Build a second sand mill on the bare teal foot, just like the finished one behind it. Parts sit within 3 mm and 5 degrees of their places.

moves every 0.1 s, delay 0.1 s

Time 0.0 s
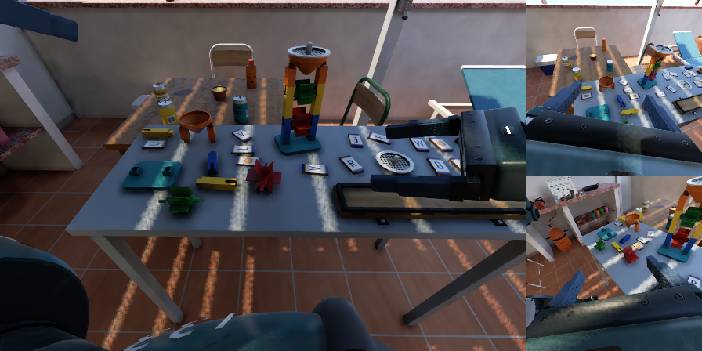C543 R537548313422541547549495587110e615578247 L429511331529541587591516462110e369548275 E517543

hold
R504501501499501499500
R512502503498503498490
R525505506495508497500
R539507509493512496485
R551509510491516494500
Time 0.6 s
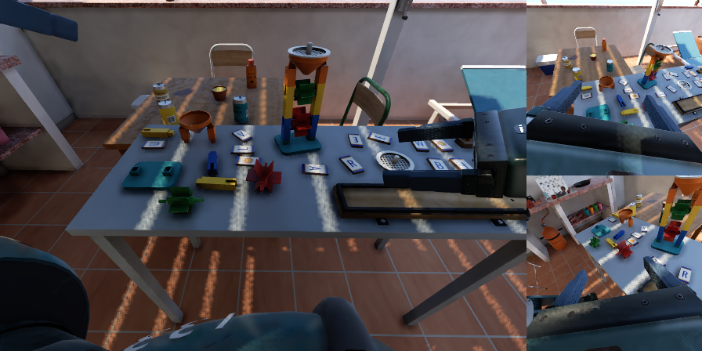C543 R544549314427546551556497583096e617576244 L429511331529541587591516462110e369548275 E517543

R559509510490518493480
R563508509490519493500
R564507507491519494482
R563505504492520495500
R562504502492520495492
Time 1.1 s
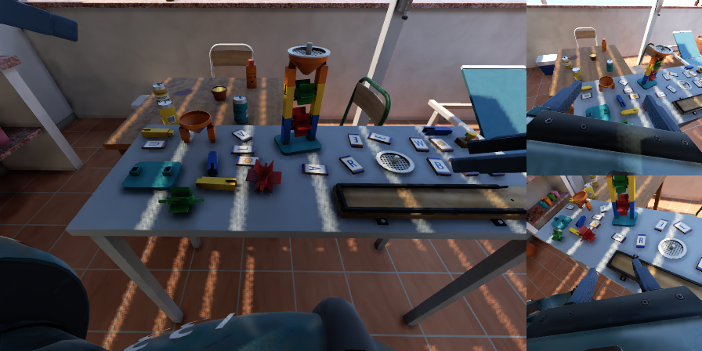C543 R576553319452562562580502560059e625567232 L429511331529541587591516462110e369548275 E517543

R561503500493520495500
R560502499493520496500
R558501497494519497500
R553500495495517497500
R542500495496514497500
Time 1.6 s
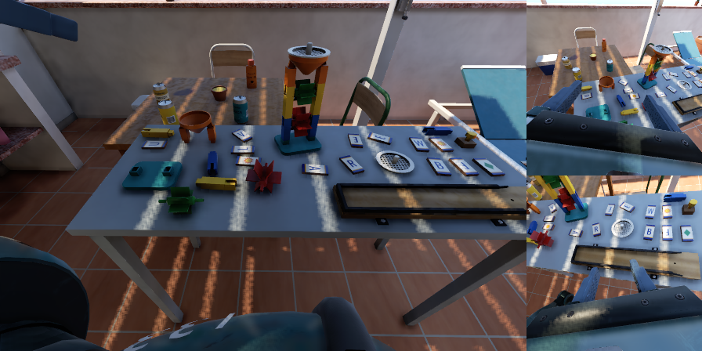C543 R608554318479573566596502528054e628558222 L429511331529541587591516462110e369548275 E517543

R529499496498510498500
R515500498499505499500
R506500499
R501500500
hold
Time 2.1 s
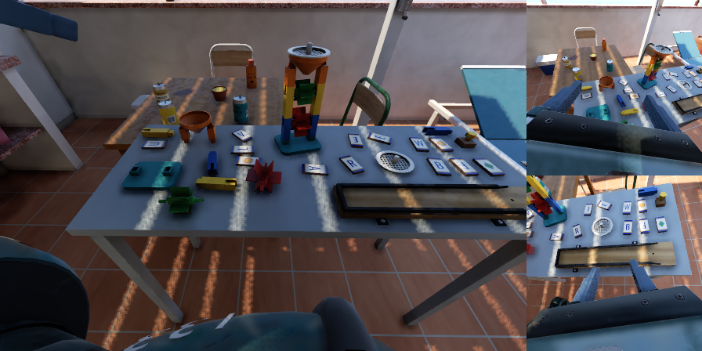C543 R619554317489575565599500517054e629554219 L429511331529541587591516462110e369548275 E517543

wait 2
B500500501
B503497506
B507491515
B511485526
B516480536
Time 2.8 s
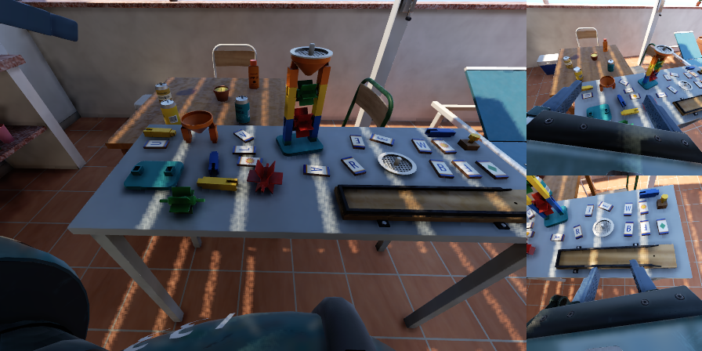C543 R619554317489575565599500517054e629554219 L429512331529541587591516462110e369548275 E517543

B520476544
B524472552
B526469558
B528467562
B530466565
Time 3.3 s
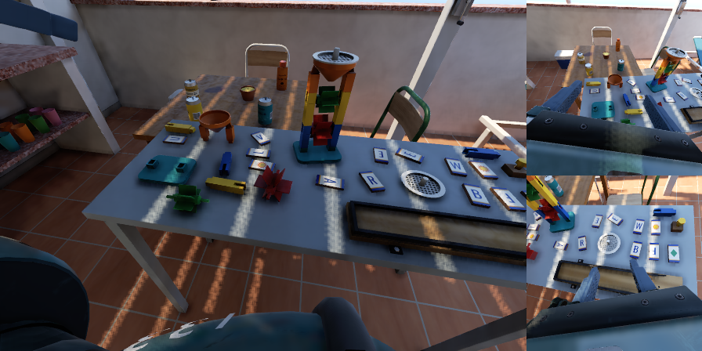C543 R618554317489575565599500517054e629554219 L429511331529541587591516462110e369548275 E517543

B530465566
B530465565
R500500500500501500500 B529467563
Re499504504 B527469559
B523472553
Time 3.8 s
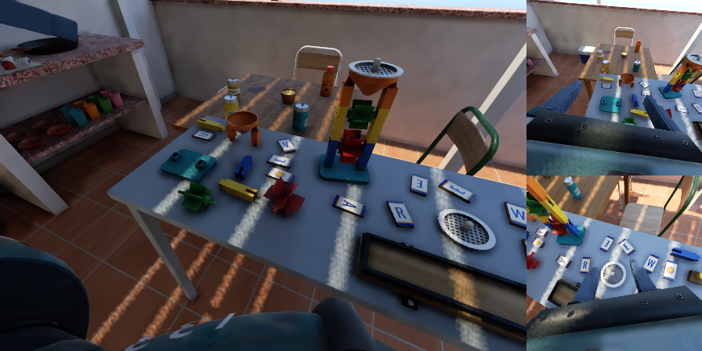C543 R618554317489575565599500516054e629554219 L429511331529541587591516462110e369548275 E517543

B520476545
B516480536
R499499500 B512485527
B507491518
B503496508
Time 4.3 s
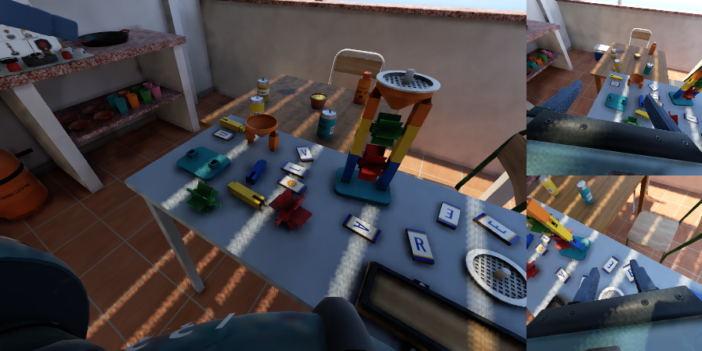C543 R618554317489575565599500516054e628556220 L429512331528541586591516462110e369548275 E517543

hold
hold
hold
hold
E498499
E481494
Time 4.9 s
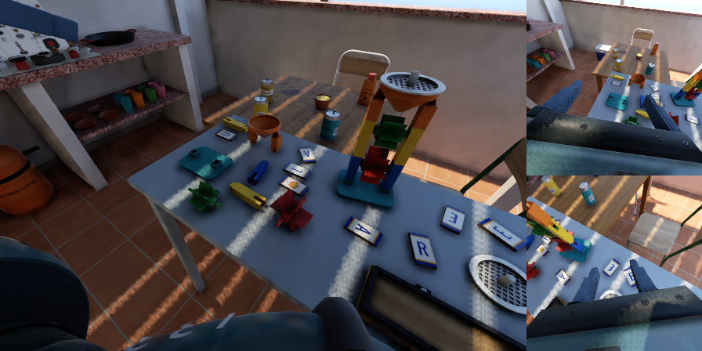C543 R618554317489575565599500516054e629556220 L429512331529541587591516462110e369548275 E517543

E452485
E422476
E403470
E406471
E430478
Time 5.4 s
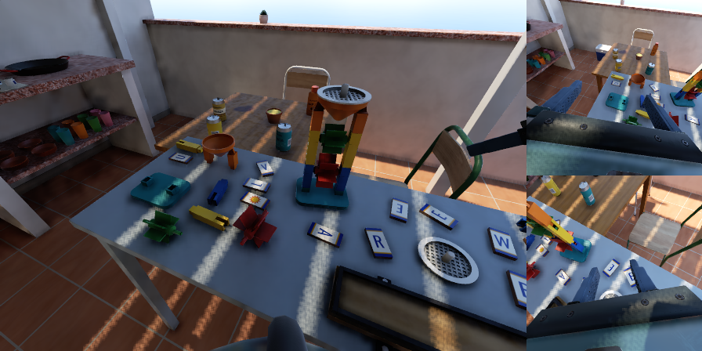C538 R592556345473575560591500541054e627557253 L405513309505541591598516487110e362550240 E502538

hold
hold
hold
hold
hold
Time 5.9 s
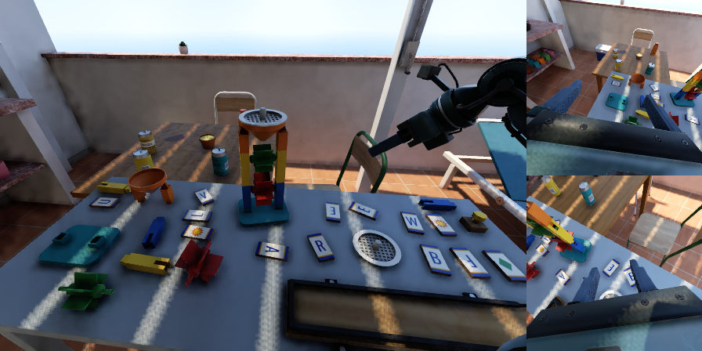C534 R562557364459575552579500562054e618559284 L389515285483541590598516511110e363552207 E488534

hold
L500501501
L500506504499499498500
L500513510498498495494
L501524519497497491500
L503535527496496488484
L506543533495495487500
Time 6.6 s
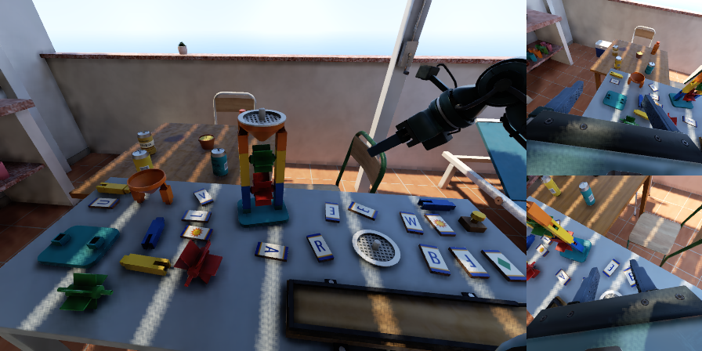C534 R561557364459575552579500562054e618559284 L389520289484545588599509514104e364553207 E488534

L508547535494495487488
L512548536494497488500
L515548535494498490488
L519548535493499492500
L522547534493501494488
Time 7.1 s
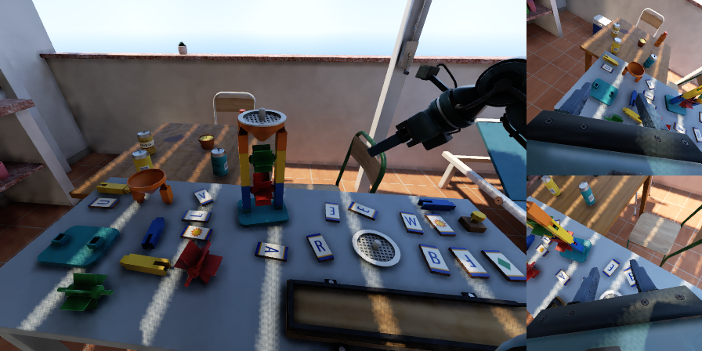C534 R561557364459575552579500562054e618559284 L394544307489557581597489521074e363548208 E488534

L525547533494502496500
L527546532494503498492e504451539
L530545530494504500500
L533545529495506502500
L534545528495507504500
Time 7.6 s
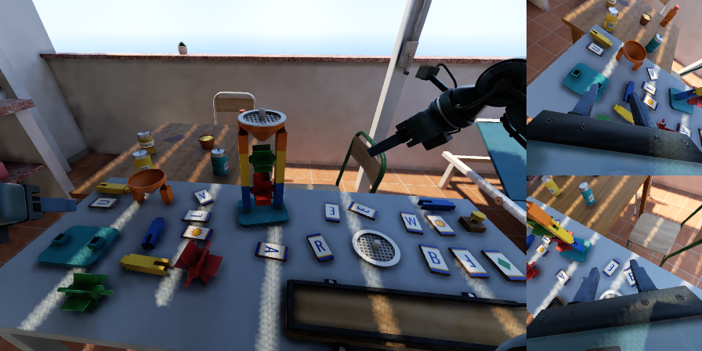C534 R561557364459575552579500562054e618559284 L407569324495567574597485520056e364523224 E488534

L534544526495507506500
L532540523497507507500
L529535519498507507497
L521525513498506505497
L514516508499504503500
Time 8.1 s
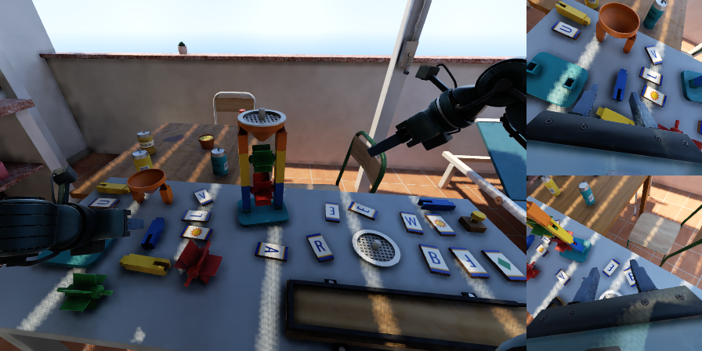C534 R561557364459575552579500562054e618559284 L423591336496573569600497509055e375516256 E488534

L507507504500502502500
hold
hold
hold
hold
hold
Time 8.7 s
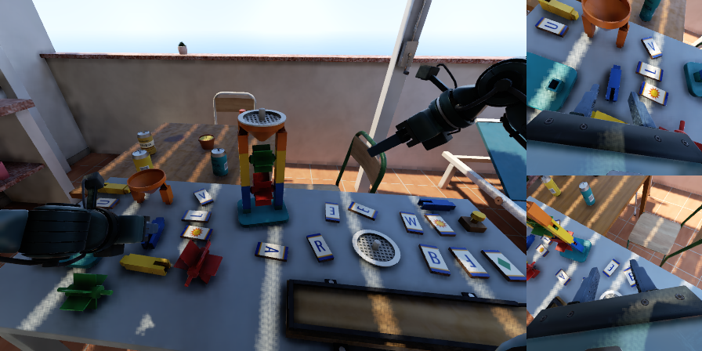C534 R561557364459575552579500562054e618559284 L427596338496573568600500505053e378517262 E488534

L500504499
L500509499500500499500
L500517501
L500521506499500499500
L500523512
L500520515e511505517
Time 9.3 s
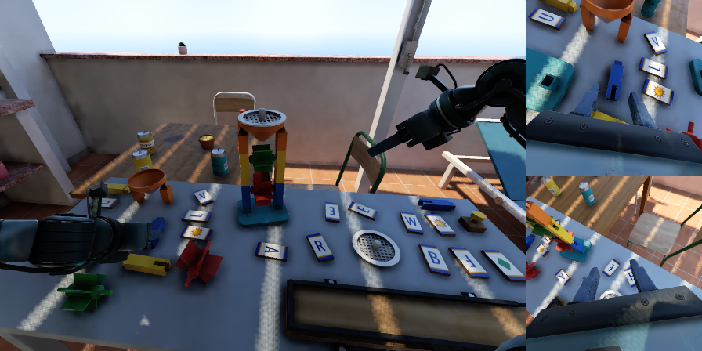C534 R561557364459575552579500562054e618559284 L427601338497573568600499506053e378521264 E488534

L500516513e513499516
L500511511e512496513
L500507507e507499508
L500504503e504498504
L500502501e502498502
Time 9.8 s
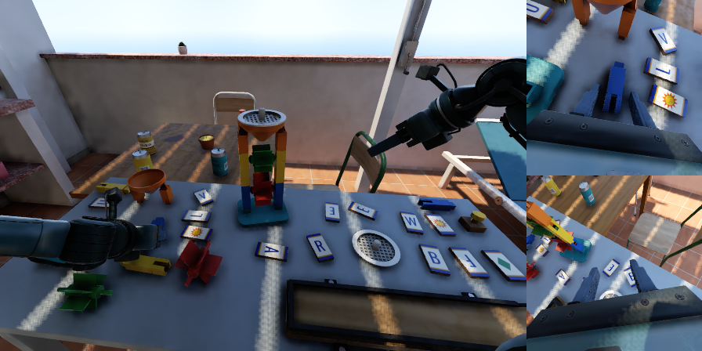C534 R561557364459575552579500562054e618559284 L427609345497574567600499506053e383522271 E488534

Le500499500
hold
hold
hold
L500500500501500500460
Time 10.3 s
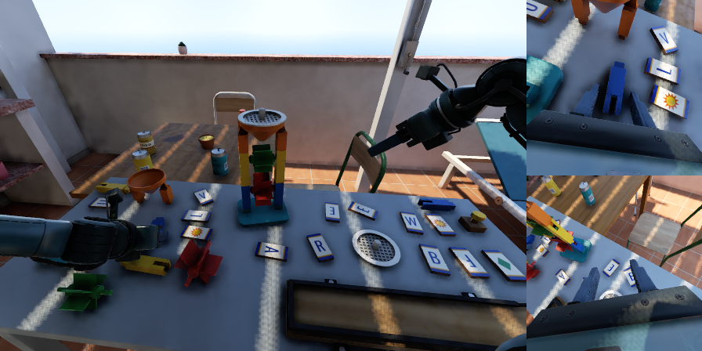C534 R561557364459575552579500562054e618559284 L427610345497574567600499506053e384521272 E488534

L500500500501500500460
L500500500500500500460
L500499500500500500460
hold
hold
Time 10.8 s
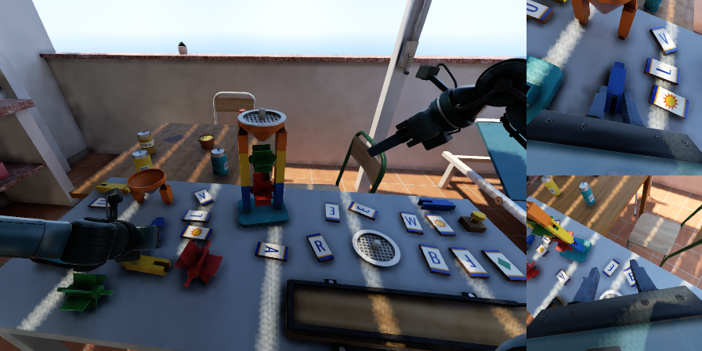C534 R561557364459575552579500562054e618559284 L427610345497573568600499506026e383522272 E488534

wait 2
L500496500
L499490500
L497483499498502502500
L493478499495505505500
L488477498492509510500e505472489
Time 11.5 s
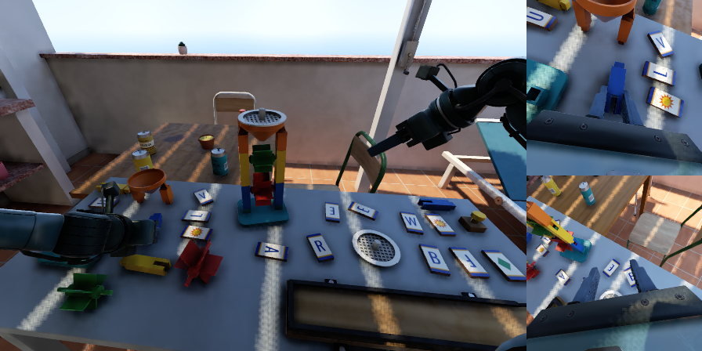C534 R561557364459575552579500562054e618559284 L426605345497575567600501503025e384518270 E488534

L483478498488513513500e503476487
L479480497486515515500e500484487
L478481497485517516500e496494489
L478485496484518517500e492504493
L477486496483518517500e496502498
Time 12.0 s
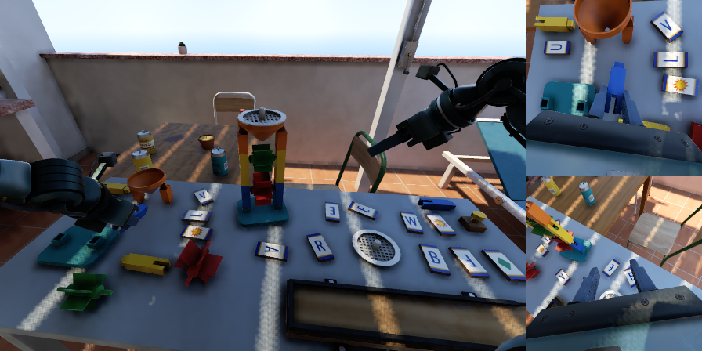C534 R561557364459575552579500562054e617559284 L417594344493585552596521479025e384508264 E488534

L476487496483518517500e503496502
L477487496484518517500e508493504
L476488497484518518500e508495506
L475490497484518518500e504503507
L476491497484518517500e504504508
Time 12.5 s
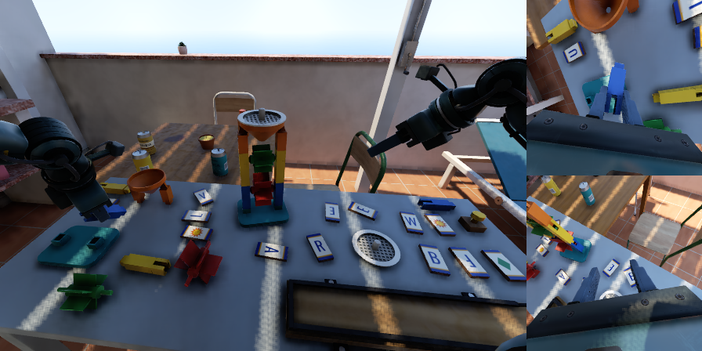C534 R561557364459575552579500562054e618559284 L403587342477593528570536438025e385507264 E488534

L475492497484518517500e508500509
L476491498484518517500e507501509
L475493498484518518500e504505509
L475495498484517518500e504506509
L475495498484517517500e503506508
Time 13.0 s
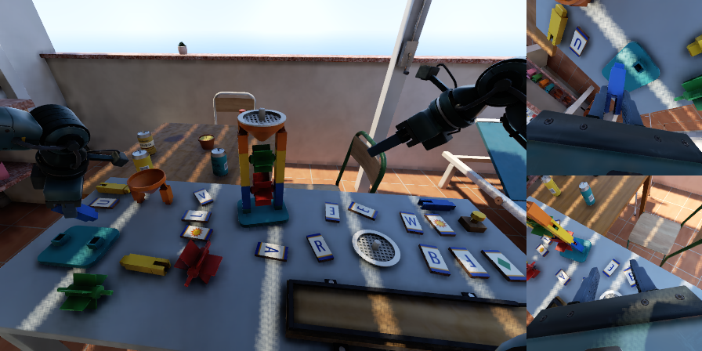C534 R561557364459575552579500562054e618559284 L390583341455588512534530411025e388509269 E488534

L476496499484517517500e501508506
L476498499485518517500e500509506
L478501500486516516500e499510505
L481504500487514513500e499509505
L486509500491510510500e500508505
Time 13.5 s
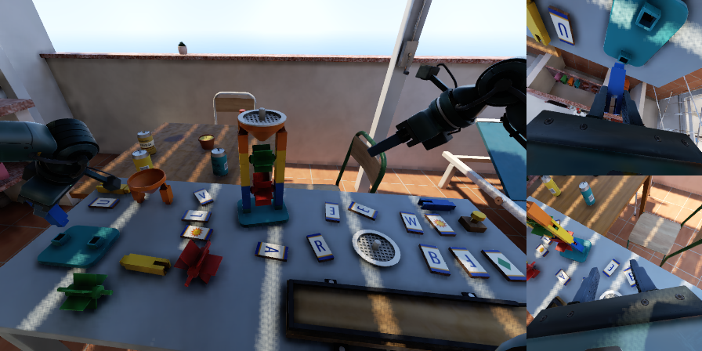C534 R561557364459575552579500562054e618559284 L378582340433574507499508400025e388513272 E488534

L491513500495506506500e500508504
L496513500498503503500e499508503
L499509500
hold
L500501500
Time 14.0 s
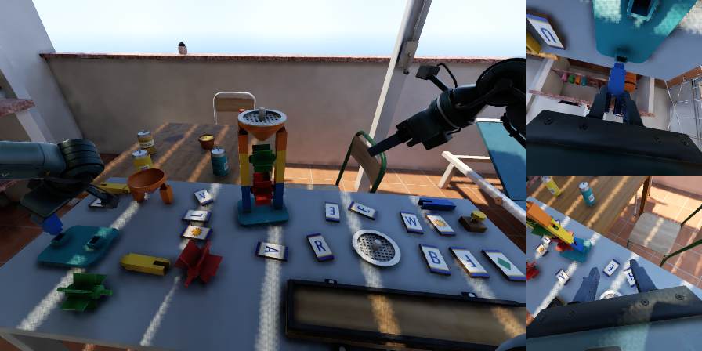C534 R561557364459575552579500562054e618559284 L374588340428569508490500401025e388517274 E488534

hold
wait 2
L500501500499500499500
L500502499499500498500
L499503499499500497500
L499504499
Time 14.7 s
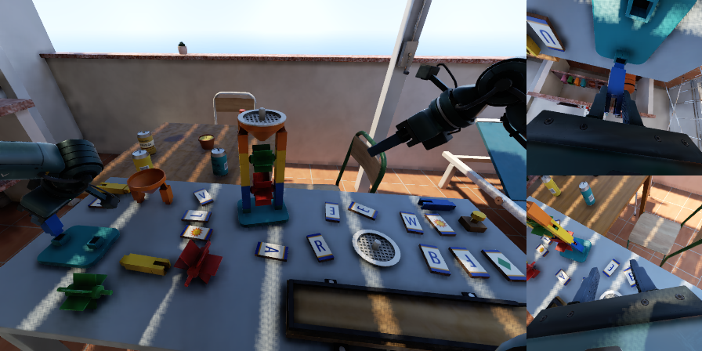C534 R561557364459575552579500562054e618559284 L374588340429570507490500401025e388517274 E488534

L499504499499500499500
L500505499
L500505500
L500505500
L500504500
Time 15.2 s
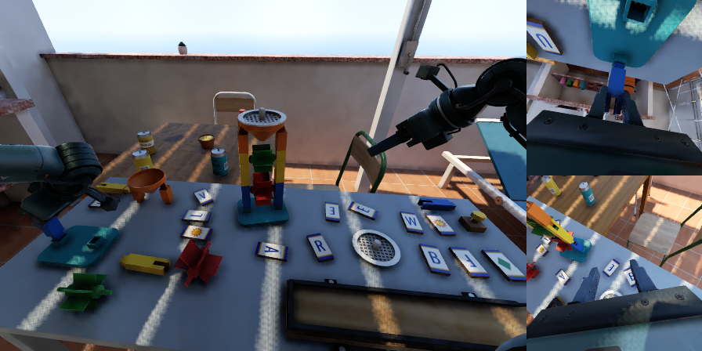C534 R561557364459575552579500562054e618559284 L374591339430572506490499401025e387518274 E488534

L500505500
L500506500
L500506500
L500505500
L500504500
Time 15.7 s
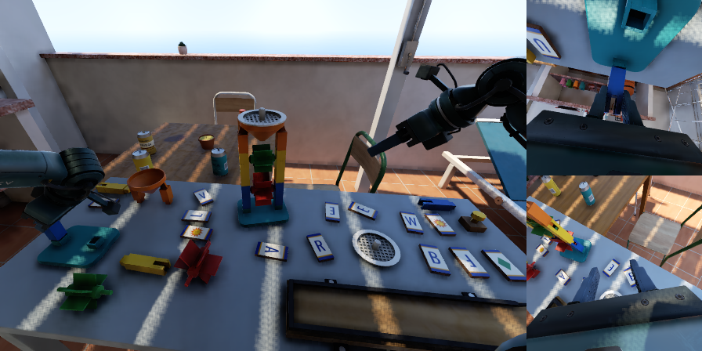C534 R561557364459575552579500562054e618559284 L374593339431572506490499401025e387519275 E488534

L500503500
hold
L500503500500500499500
hold
hold
L500500500500500500500
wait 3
L500500500500500500519
hold
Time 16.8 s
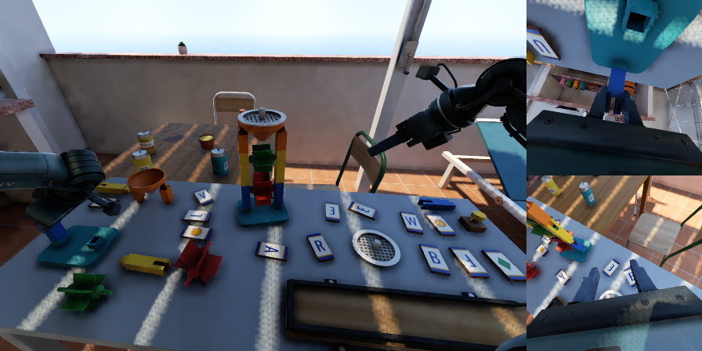C534 R561557364459575552579500562054e618559284 L374594339431572506490499400025e387519275 E488534

hold
hold
hold
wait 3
R504504501499499497500 L502497500
R509508502497497494500 L505493499
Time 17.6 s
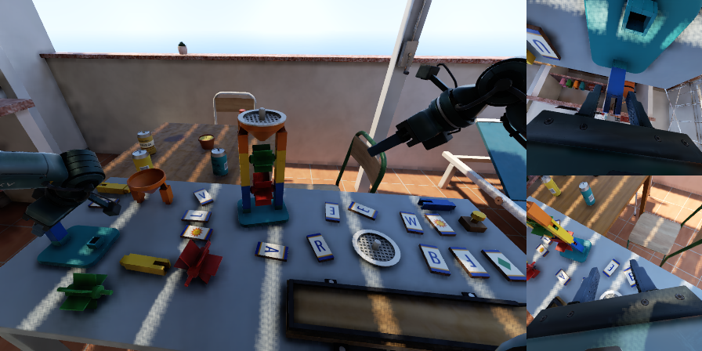C534 R561557364459575552579500562054e618559284 L374594339431572506490499400044e387519275 E488534

R518515503494493489500 L509486499
R526520505491490484496 L513480498e501492497
R532524507489489480500 L517475497501500499500e500490495
R534526507488488479497 L518472495502500497496e499487492
R535526506488487478500 L518471491506499494500e493485483
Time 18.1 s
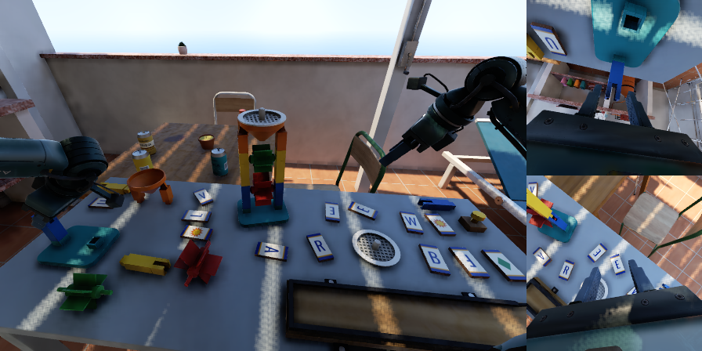C534 R572566366472588537569492572050e614558289 L380586338431572507490500401044e388516273 E488534

R536525507488487478500e490493515 L516474485510499491492
R537524507489487478500e492488514 L512477478514499487500
R537523507489487477496e492490512 L510480473516498485493
R537523507489487477500e490495513 L506481469516498484500
R537523509489488478500 L503482468516498484493
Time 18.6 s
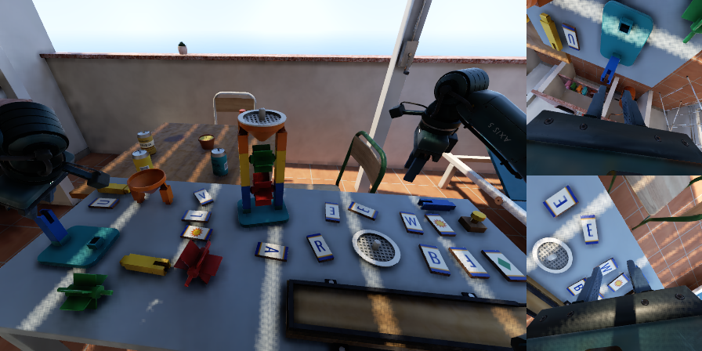C534 R591579370504599513545487588045e609555297 L387572330445581521494522403027e378510257 E488534

R538522509488488478500 L501482466516498484500
R537521509488487478500 L499482466516498484500
R535519508489487479500 L497484467516498485500
R531517508491489481500 L495487469516498485500
R523513506494492486500 L493489472515498485500
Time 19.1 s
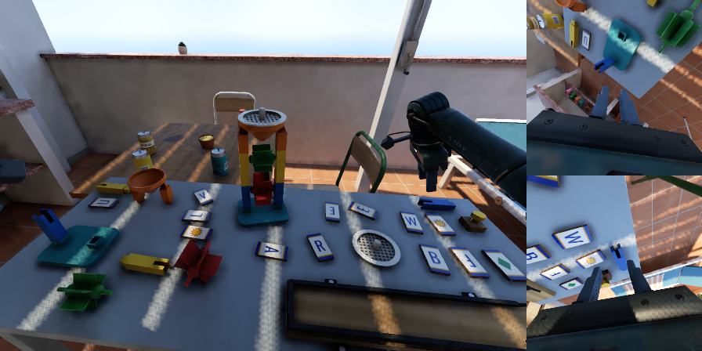C534 R611590374540591496519495598045e603554304 L388562312468583545507550414020e364523226 E488534

R514508504496495491500 L492492477513499487497
R507504503498497495500 L494496484510499491500
R502502502 L495498491506499494500
L497499496
L499500499501500499500
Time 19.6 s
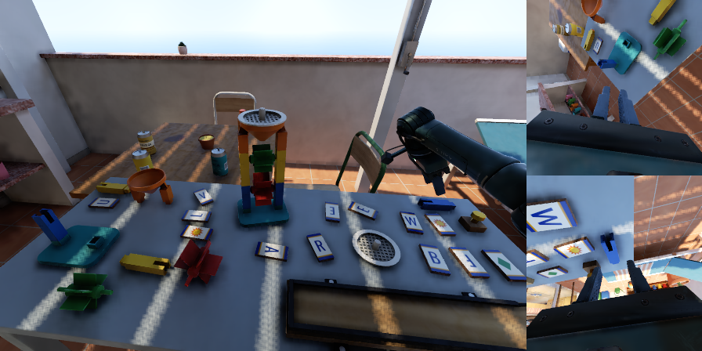C534 R618594376554584494510500599045e601555306 L385559302483576562521565427017e363547207 E488534

hold
hold
L500500500
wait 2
R502504499
R505510498
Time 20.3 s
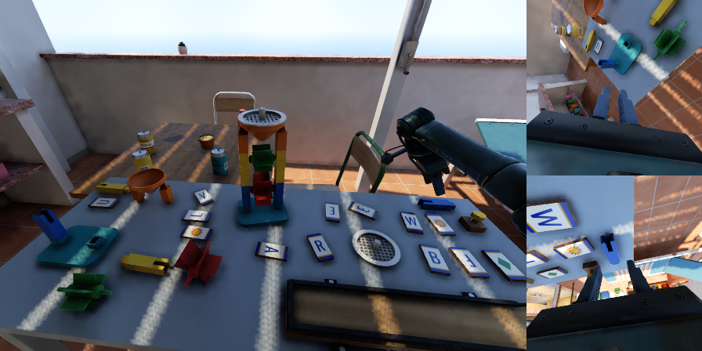C534 R618594376554584494510500599045e601555306 L385558301483576563521565427017e363548206 E488534

R510517497500501500500
R513523497
R515525497
R515523497499500500500
R512519498
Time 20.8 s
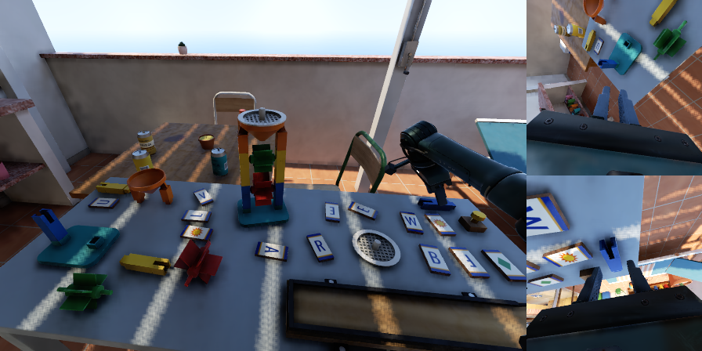C534 R623604374554584494511500599045e602558304 L385558301483576563521565427017e363548206 E488534

R508515499
R505509499
R503504499
hold
hold
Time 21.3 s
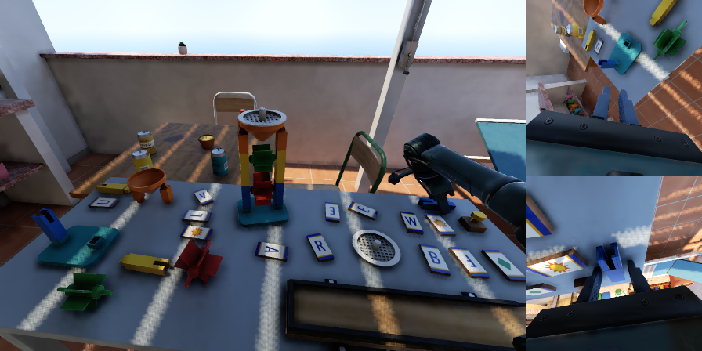C534 R627610374554584493511501599045e602560303 L385559301483576563521565427017e363548206 E488534

R501501500500500500460
R502501500500500500460
R501501500500501500460
R501501499499501500466
R500501499
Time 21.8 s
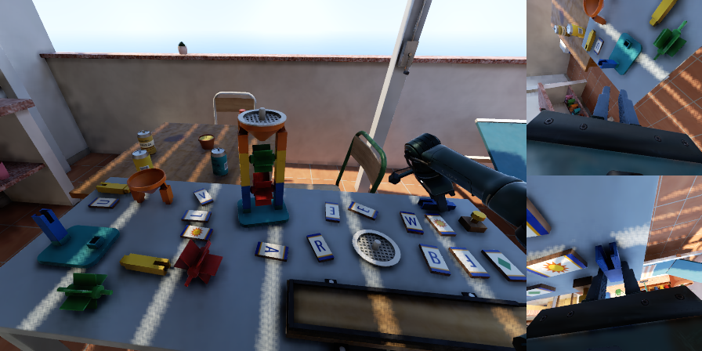C534 R627610374554584493512500599026e602560303 L385559301483576563521565427017e363548206 E488534

hold
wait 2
R500497499
R498491499500500500500
R491482499502499502500
R483476498504498504500
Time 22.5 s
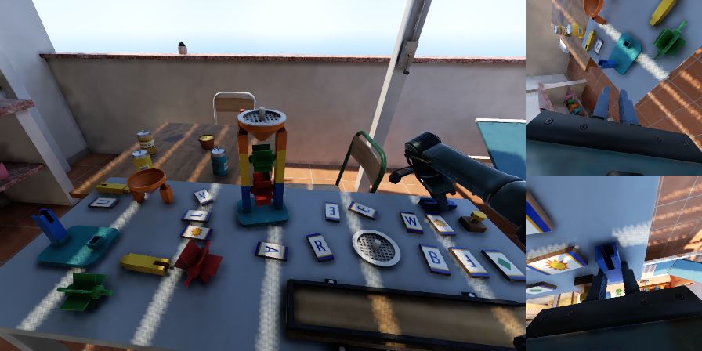C534 R627608374554584493511501599025e603559303 L385558301483576563521565427017e363548206 E488534

R469474496507497507500
R457475494509496509500
R448477492510494511500
R444478491510494513500
R443480489510494514500
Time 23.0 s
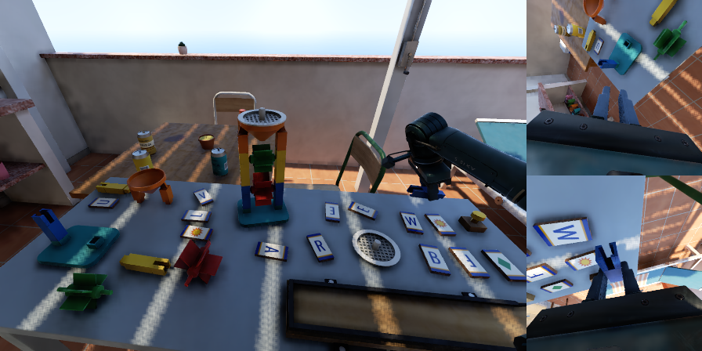C534 R612597372545589506506490599025e610556296 L385558301483576563521565427017e363548206 E488534

R442481488509495514500
R442481487508495514500
R441481486507496515500
R442483485507496515500
R442484485506496515500
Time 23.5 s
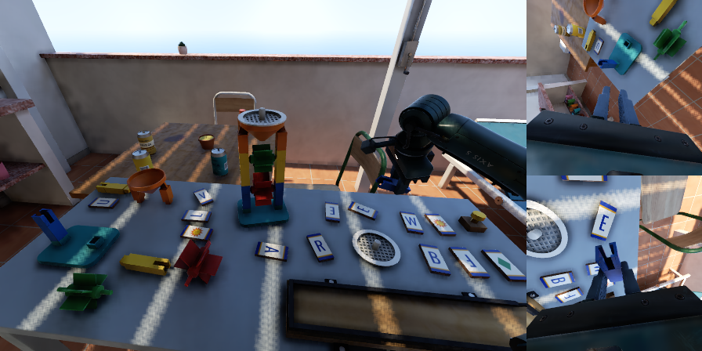C534 R579585365519595527501473596025e612555293 L385558301483576563521565427017e363548206 E488534

R441485484505497516500
R441485483503497516500
R441487483503497515500
R441487483503497515500
R442489483502497515500
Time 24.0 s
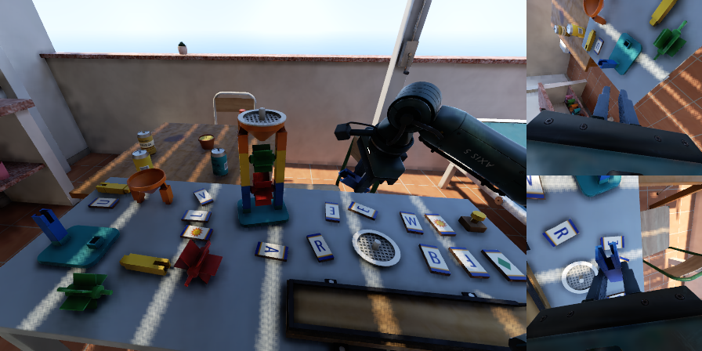C534 R549577356491593536504465593025e609557297 L385558301483576563521565427017e363548206 E488534

R442490483501497515500
R441491484500498514500
R440492484499498513500
R440494484498498513500
R440496485498498513500
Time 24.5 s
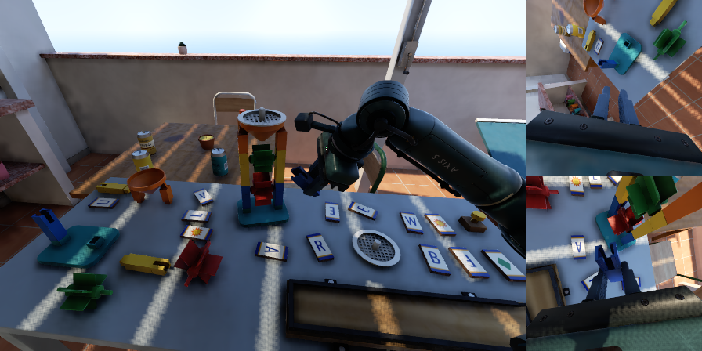C534 R517572347466587536509465593025e597561307 L385558301483576563521565427017e363548206 E488534

R439497486498498513500
R439498487498497513500
R439500488497498512500
R438502489497498512500
R438503491497498511500
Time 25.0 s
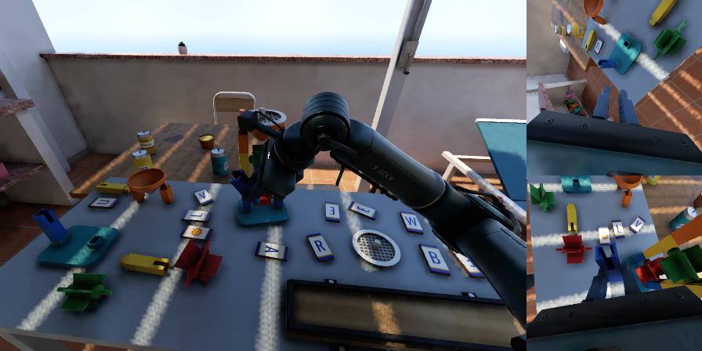C534 R485571340446579530513472595025e577567316 L385558301483576563521565427017e363548206 E488534

R439504493496498510500
R439506495495498510500
R439508496495499510500e454515498
R439510498496499509500
R438511500496498508500
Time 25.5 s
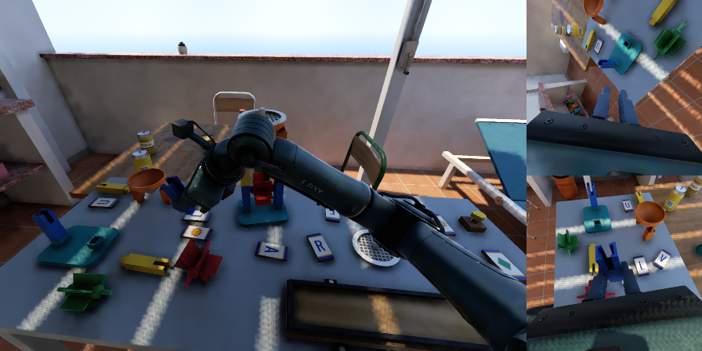C534 R452573336431569522514483597025e554574318 L385558301483576563521565427017e363548206 E488534

R438512503496498508500
R439513505495499508500
R440515506495499507500
R441516508496499507500
R445517509497499506500
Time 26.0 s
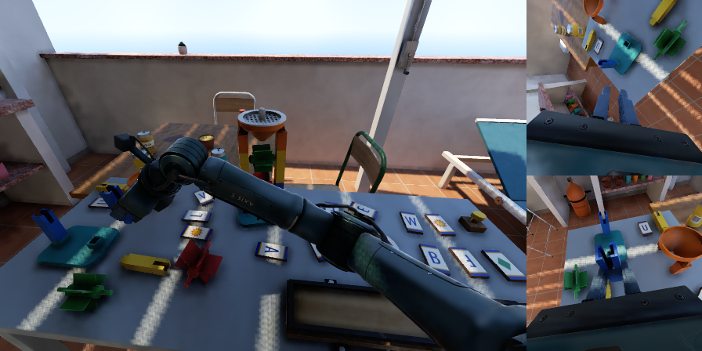C534 R419580337422561514513494599025e529576314 L385559301483576563521565427017e363548206 E488534

R452519509497499505500
R466520507498500504500
R480519506499500503500
R491516504
R498510502
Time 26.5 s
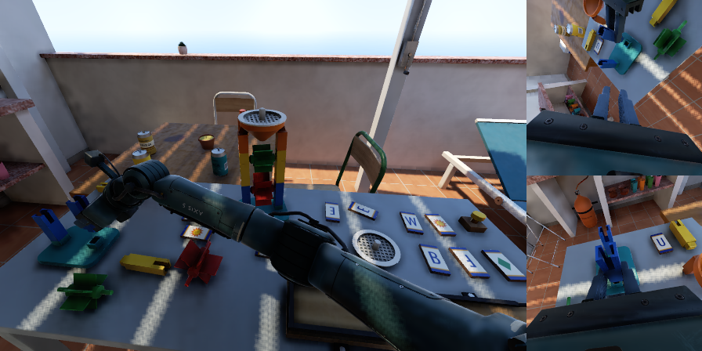C534 R397589341417555510512500599025e511573307 L385559301483576563521565427017e363548206 E488534

R501505501
R501502501
hold
hold
hold
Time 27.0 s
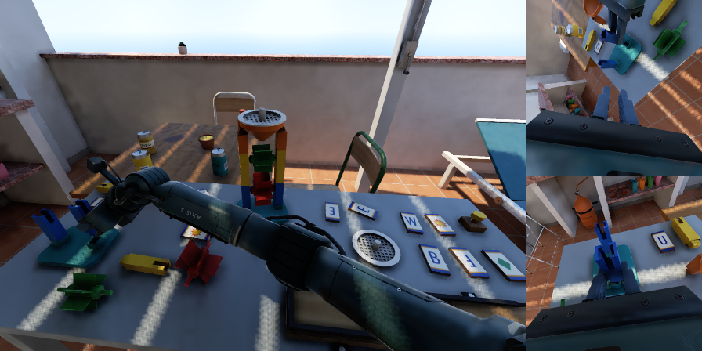C534 R397592341417554510512500599025e510574306 L385559301483576563521565427017e363548206 E488534

R500500500
R499501499499500500500
R499502497
R499503496
R499504496
R499504496
R499503497499500500500
